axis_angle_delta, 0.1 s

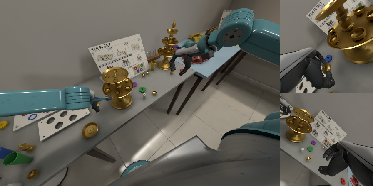R 409 -353 255, 1 0 -100, 98 20 1, 30, tips 15 25 124, 24 70 125, 6 70 125. L 488 66 103, 0 0 -100, -100 -9 0, 17, tips 17 -24 107, 18 -68 108, 6 -45 63. Base. Head -24 50. Camera 143 -32 529, 59 -27 -76, -41 -91 0

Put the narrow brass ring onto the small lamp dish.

right position: 0.0 0.0 0.0; gripper: 3.0; thumb: 0.0 0.1 -0.1; index: 0.0 0.0 0.0; middle: 0.0 0.0 0.0
left position: 0.5 -1.1 5.0; rotation: 0.00 0.00 -1.00 7.5; gripper: 0.2; thumb: 0.0 -0.3 -0.2; index: 0.1 0.7 -0.2; middle: 0.0 0.0 0.0
base: 0.0 0.0 0.0
